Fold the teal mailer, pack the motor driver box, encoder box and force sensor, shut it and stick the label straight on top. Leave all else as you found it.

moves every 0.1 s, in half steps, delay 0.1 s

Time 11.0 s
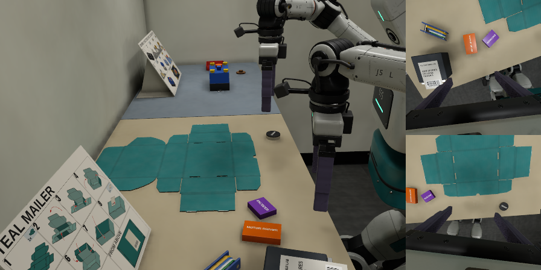C525 R544589497500600500524500597128e595534550 L555603403500600500524500597128e601540344

hold
B499500496
B496500486
B491500472
B486500458
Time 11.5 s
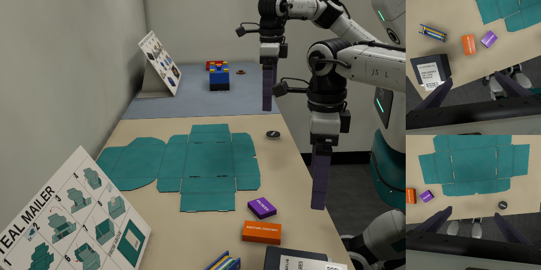C525 R546589499500600500527500596128e598534551 L555603406500600500527500596128e600540344

L501498502 B483501446
R501500502 B480501437
R501500502 B478502431
L501500502 B477502428
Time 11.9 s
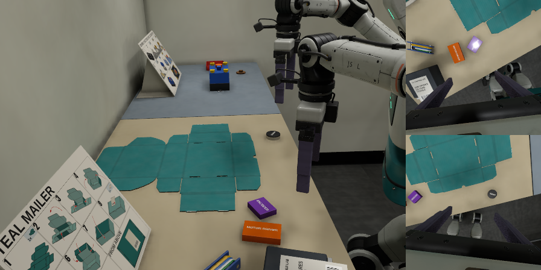C525 R562589514500600500543500590128e619534556 L554603420500600500543500590128e589539351

B478502428
R500500500 B479501430
B480501435
B482501443
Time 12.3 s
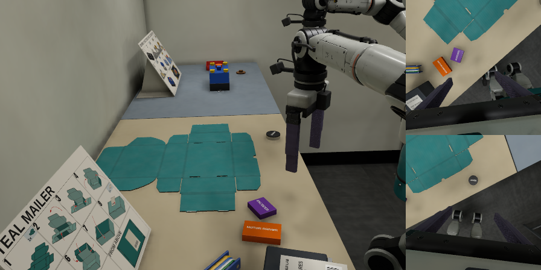C525 R584589528500600500562500579128e650534557 L556603439500600500561500579128e575539364

B485501454
L497502499 B490500466
B494500480
R497500499 L499500498 B499500492
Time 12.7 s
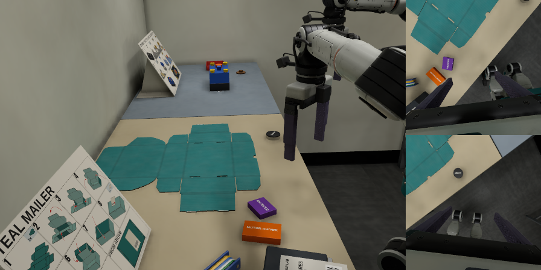C525 R599589534500600500571500570128e670534554 L560603449500600500571500570128e568539374

B509500494
B523500488
B537499480
B548499473
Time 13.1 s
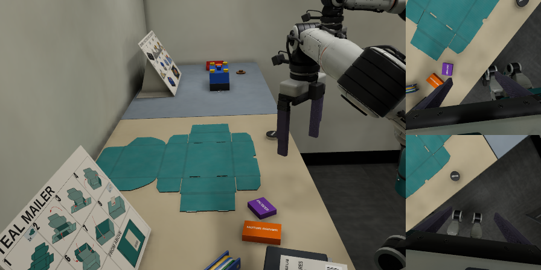C525 R597589540500600500573500568128e670534556 L555603456500600500573500568128e563540379

B555498468
B559498465
L501500502 B560498465
B557498467
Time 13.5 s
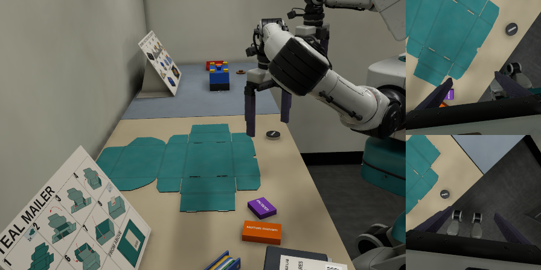C525 R590589566500600500580500560128e665534573 L540603486500600500580500561128e542540407

L500500500 B550499471
R502500499 B540499476
B529499483
R501498497 B515500491
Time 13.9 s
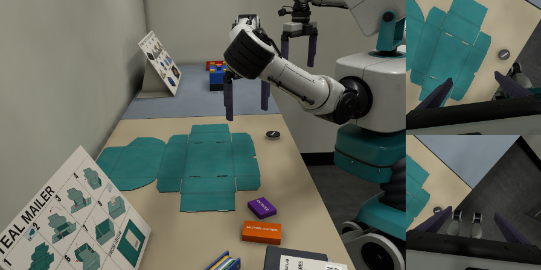C525 R586590588500600500585500553128e661534590 L530603512500600500584500554128e523539435

B504500499
B500500509
B502500519
B505500529
